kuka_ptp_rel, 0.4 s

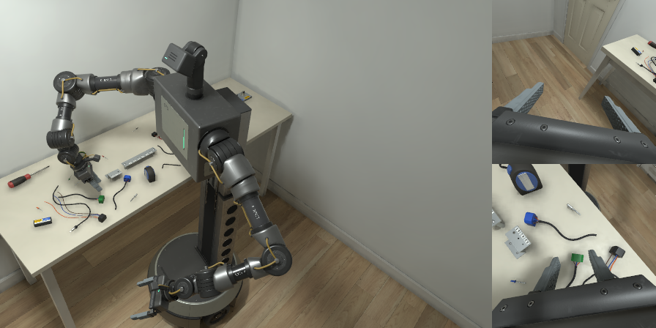R joints 81 38 -117 99 -59 15 161, 391 -251 100, -39 23 -89, 24 96 14, 54. L joints -9 63 -21 109 -17 -6 -127, 467 371 122, 68 -47 -55, -55 -83 3, 110. Torso joints 862. Base. Camera 653 1034 1404, -49 -56 -67, -81 57 12

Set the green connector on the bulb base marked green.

R: PTP_REL {A1 -3.58, A2 -4.30, A3 -0.56, A4 -17.16, A5 -2.92, A6 17.28, A7 -1.15}
